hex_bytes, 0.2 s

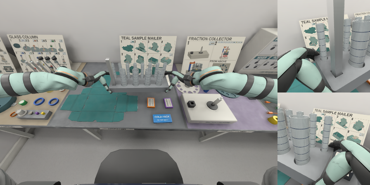R 135 357 343, -65 76 -1, -7 -5 100, 81, tips 11 -10 102, 17 99 97, 3 97 102. L -134 358 343, 64 77 0, -7 6 -100, 81, tips 11 16 101, 16 -93 100, 2 -91 105. Base. Head 0 46. Camera 1390, 0 79 62, 100 0 0

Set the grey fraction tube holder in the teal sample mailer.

80080080080080080003C8008008008008008008008008008008008008008008000008008008008008008008008008007E0A53800800800
